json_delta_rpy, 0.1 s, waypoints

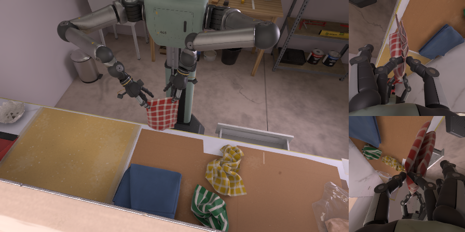R 481 -58 1131, 12 60 -79, -91 -25 -32, 0, tips 0 -9 146, 23 77 145, 0 8 148, -23 77 146. L 427 63 1146, 32 -24 -92, 87 46 19, 0, tips 0 6 144, 23 -77 145, 0 -11 147, -23 -84 143. Base. Camera 1156 227 1979, -59 -13 -79, -22 98 1

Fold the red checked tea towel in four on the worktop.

{"right": {"position": {"x": -16.4, "y": -3.2, "z": 0.0}, "rotation": {"roll": 1.5, "pitch": 2.1, "yaw": -5.2}, "thumb": {"thumb_x": 0.0, "thumb_y": 26.7, "thumb_z": -15.7}, "index": {"index_x": 0.0, "index_y": 0.4, "index_z": 0.5}, "middle": {"middle_x": 0.0, "middle_y": -39.6, "middle_z": -26.8}, "ring": {"ring_x": 0.0, "ring_y": 0.7, "ring_z": -0.4}}, "left": {"position": {"x": -3.9, "y": 0.9, "z": 0.0}, "rotation": {"roll": 1.8, "pitch": -1.0, "yaw": -4.9}, "thumb": {"thumb_x": 0.0, "thumb_y": -21.8, "thumb_z": -13.1}, "index": {"index_x": 0.0, "index_y": 0.2, "index_z": 0.1}, "middle": {"middle_x": 0.0, "middle_y": 37.8, "middle_z": -23.6}, "ring": {"ring_x": 0.0, "ring_y": -5.0, "ring_z": -3.5}}, "base": {"forward": -0.2, "left": 0.0, "turn_left": 0.0}}
